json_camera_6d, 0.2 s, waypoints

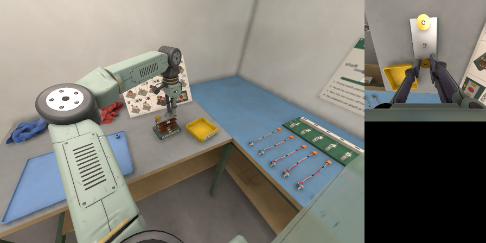R -47 -57 675, 0 76 65, -50 -57 66, 22. Base. Camera 1318, 0 -76 -65
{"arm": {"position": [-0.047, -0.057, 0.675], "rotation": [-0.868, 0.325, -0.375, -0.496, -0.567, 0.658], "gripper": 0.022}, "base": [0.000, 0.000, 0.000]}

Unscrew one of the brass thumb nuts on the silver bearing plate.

{"arm": {"position": [-0.048, -0.057, 0.673], "rotation": [-0.961, 0.181, -0.208, -0.275, -0.627, 0.729], "gripper": 0.036}, "base": [0.000, 0.000, 0.000]}
